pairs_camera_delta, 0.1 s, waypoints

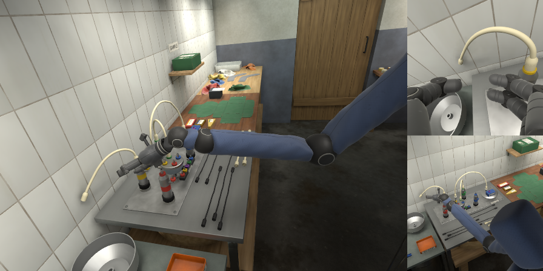R -296 139 881, -79 51 36, 35 -11 93, 44, tips 0 -34 159, 15 33 160, -15 32 160. Base. Camera 701, -12 -88 -47

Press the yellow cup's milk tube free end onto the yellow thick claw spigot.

position x=-25 y=+80 z=-50 rotation rx=-5.4 ry=+5.1 rz=+17.4 grip=+1 thumb thumb_x=+0 thumb_y=+0 thumb_z=+0 index index_x=+0 index_y=+0 index_z=+0 middle middle_x=+0 middle_y=+0 middle_z=+0 | base forward=+0 left=+0 turn_left=+0.0
